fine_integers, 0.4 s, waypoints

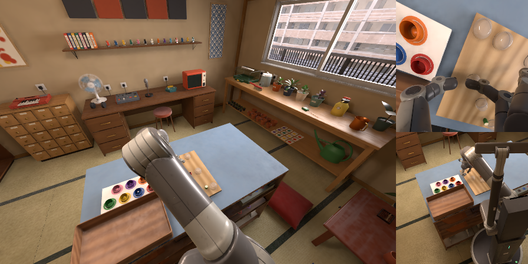R 637 188 89, 1 -1 -100, 54 -84 1, 15, tips 0 -21 157, 30 122 159, 0 17 159, -30 122 159. Base. Camera 24 135 854, 77 -20 -61, -25 -97 0
63656,18775,8950,30040,8789,146,1462,0,-2110,15746,3034,12239,15890,0,1682,15917,-3034,12191,15896,0,0,0

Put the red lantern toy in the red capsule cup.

62023,3890,8162,30006,9378,8,1415,0,-2075,15792,3034,12515,15653,0,1754,16028,-3034,12507,15663,-2,0,0
